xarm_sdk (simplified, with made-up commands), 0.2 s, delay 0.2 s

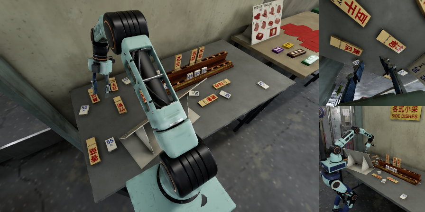R 599 135 901, -21 34 -92, -68 -72 -11, 59. Base. Camera -15 99 1460, 53 -29 -80, -48 -88 0
arm.set_servo_cartesian([598.6, 135.5, 901.1, -173.0, 22.5, -40.9])
arm.set_gripper_position(362)
base.move(0.0, 0.0, 0.0)

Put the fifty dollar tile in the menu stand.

arm.set_servo_cartesian([619.9, 238.6, 864.3, -178.7, 11.2, -24.7])
